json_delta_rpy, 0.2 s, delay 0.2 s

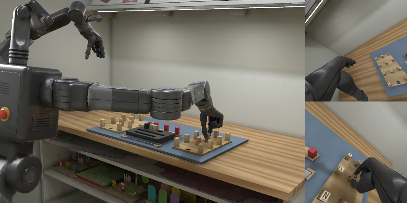R 533 -544 53, 0 0 -100, 98 -20 0, 6, tips 15 31 124, 16 60 126, 7 43 74, -10 40 66, -21 39 60. L 514 17 345, 0 0 -100, -100 0 0, 96, tips 15 12 123, 21 -106 124, 4 -106 125, -13 -107 122, -28 -104 102. Base. Camera -835 -1013 466, 87 46 -19, 47 -88 2

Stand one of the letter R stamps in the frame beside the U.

{"right": {"position": {"x": -0.3, "y": 5.8, "z": 28.0}, "grip": 0.00, "thumb": {"thumb_x": 0.9, "thumb_y": 7.6, "thumb_z": -3.0}, "index": {"index_x": 1.8, "index_y": -5.8, "index_z": -2.4}, "middle": {"middle_x": 0.0, "middle_y": 0.0, "middle_z": -2.0}, "ring": {"ring_x": 0.0, "ring_y": 0.0, "ring_z": -2.0}, "little": {"little_x": 1.0, "little_y": 0.0, "little_z": -2.0}}}
